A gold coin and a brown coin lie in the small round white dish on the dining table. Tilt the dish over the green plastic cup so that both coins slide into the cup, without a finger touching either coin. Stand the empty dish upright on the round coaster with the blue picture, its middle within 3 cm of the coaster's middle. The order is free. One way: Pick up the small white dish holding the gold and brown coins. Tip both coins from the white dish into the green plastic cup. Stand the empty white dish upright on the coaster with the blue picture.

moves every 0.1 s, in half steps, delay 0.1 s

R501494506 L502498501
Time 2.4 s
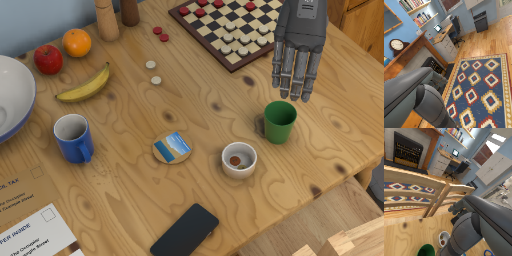C554 R554697432500600500479500402114t518487647i525624648m505625649r485625645l467623622e537594525 L734697317500600500521500598114t518513647i525376648m505376649r485375645l467377622e774696399

hold
Ri501500500r500488501l500497501
Ri502500500m502500500r500451492l502474508
Ri503500500r502430465l507437495
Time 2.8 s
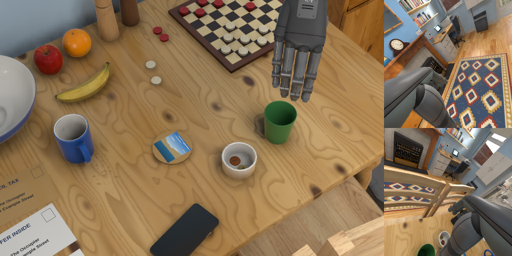C554 R554697432500600500479500402114t518487647i526624649m505625649r485607645l467615626e537593524 L734697317500600500521500598114t518513647i525376648m505376649r485375645l467377622e773696399

Rm502500500r503440437l509428462
Rr503472444l505455445
Rm501500500l502487455
Rl500502484
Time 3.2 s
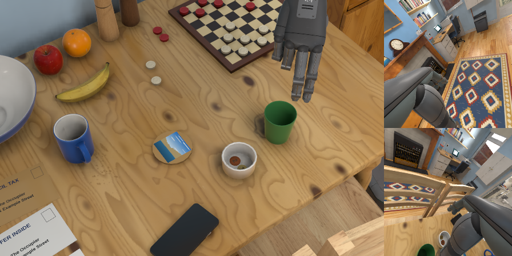C554 R554697432500600500479500402114t518487647i528624648m507625649r488547583l474545583e537593524 L734697317500600500521500598114t518513647i525376648m505376649r485375645l467377622e773696399

Ri500499500r500500498l501500494
R489500505497504497500t500503501i500494501m500496500
R469510501494508491500t500505501i500493501m500495500
R441526501490516484500i500494500m500495500
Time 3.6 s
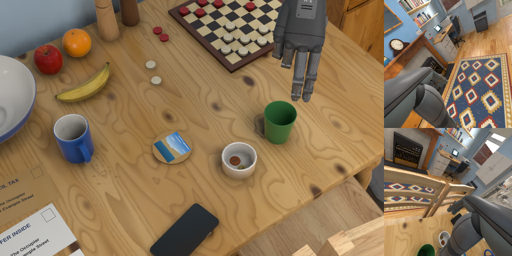C554 R553697432501600500478500403114t518488647i528620649m508623649r488548579l475546572e537593524 L734697317500600500521500598114t518513647i525376648m505376649r485375645l467377622e773696399

R418542501488520476500t500505500i500496500m500495500
R400556501485526473500t500505500m500495500
R392568502485528471500t500504501m500498500l500500499
R393578500483528471500t500510502i500495501m500495501r500501497l500501497
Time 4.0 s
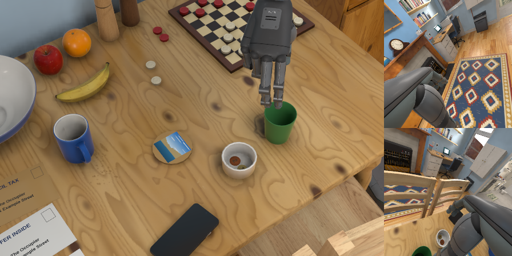C554 R540705431514599493466498406102t518496648i528615649m507616649r488547579l475546572e536608534 L734697317500600500521500598114t518513647i525376648m505376649r485375645l467377622e773696399

R400588501483528471500t500501500i501500500m500499500r500501500l500500499
R409598498483528471500t500505500i500498500m500497500r500500499l501500499
R419610498483530471500t500508500i500497500m500496499r500500497l501500497
R436614496483530471500t500497499i500502500m500501500r500500501l500500501
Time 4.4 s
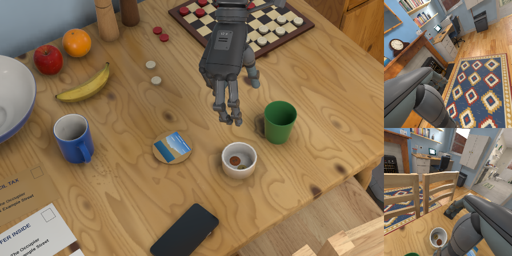C554 R524719430529594481451497413094t518501649i528612650m507613649r488548578l475546570e539638541 L734697317500600500521500598114t518513647i525376648m505376649r485375645l467377622e774696399

R455616494485528471500l500500502
R476604493486526475500l500500502
R494586493490520482500l500500501
R503560495493514489500
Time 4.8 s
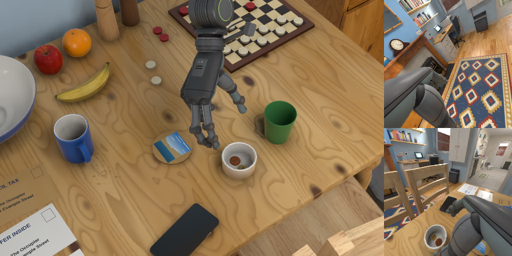C554 R517737428540586468438499422099t518498648i529615650m507615649r488548579l474547571e546663539 L734697317500600500521500598114t518513647i525376648m505376649r485375645l467377622e774696399

R505532497497508495500
Rl501500500
hold
hold
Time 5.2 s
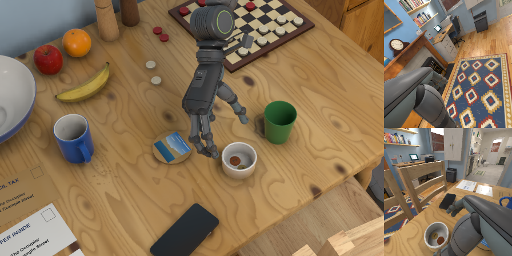C554 R517743427542583464434500425100t518497648i529615650m507615649r488548579l475546571e550672537 L734697317500600500521500598114t518513647i525376648m505376649r485375645l467377622e774696399

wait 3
R505494503
R505492503
hold
hold
